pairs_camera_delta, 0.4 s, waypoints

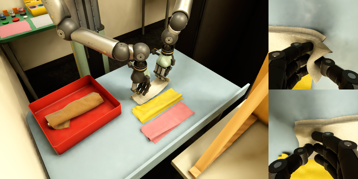R 28 9 931, 1 70 71, 77 -46 45, 0, tips 0 -8 145, 23 6 147, 0 7 148, -23 8 147. L 158 -73 1009, -2 73 68, 77 -42 48, 3, tips 0 10 144, 23 -9 146, 0 -11 147, -23 -9 146. Base. Camera 714, -2 -71 -70

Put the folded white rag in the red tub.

R: position x=+0 y=+0 z=+0 grip=+18 thumb thumb_x=+0 thumb_y=-12 thumb_z=+0 index index_x=+0 index_y=+11 index_z=+0 middle middle_x=+0 middle_y=+11 middle_z=-1 ring ring_x=+0 ring_y=+10 ring_z=+0 | L: position x=+0 y=+0 z=+0 grip=-3 thumb thumb_x=+0 thumb_y=-2 thumb_z=-1 index index_x=+0 index_y=+0 index_z=+0 middle middle_x=+0 middle_y=+3 middle_z=-1 ring ring_x=+0 ring_y=+0 ring_z=+0 | base forward=+0 left=+0 turn_left=+0.0
